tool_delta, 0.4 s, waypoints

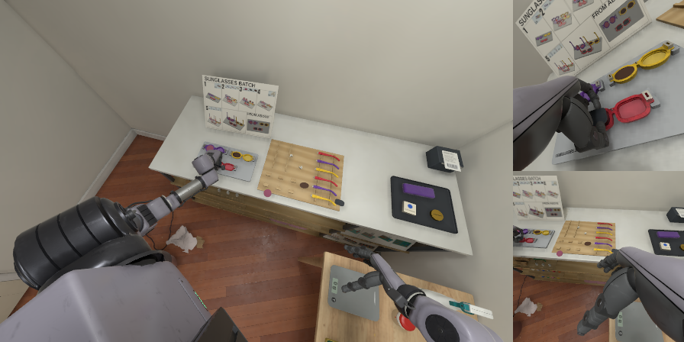R 268 583 -41, -57 82 -3, 44 34 83, 96, tips 15 -12 123, 26 105 124, 5 106 125, -16 106 122, -40 102 103. L -211 873 451, 0 100 0, -7 0 -100, 13, tips 16 -26 109, 23 -65 110, 5 -44 65, -12 -42 58, -28 -40 52. Base. Head 46 65. Camera 1727, 0 91 42, 100 0 0

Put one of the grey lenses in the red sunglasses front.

R500500500t500500500i500500500r500500500 L498500503500499499487t501497499i500503499m500500502r500501502l500501502 B500500500
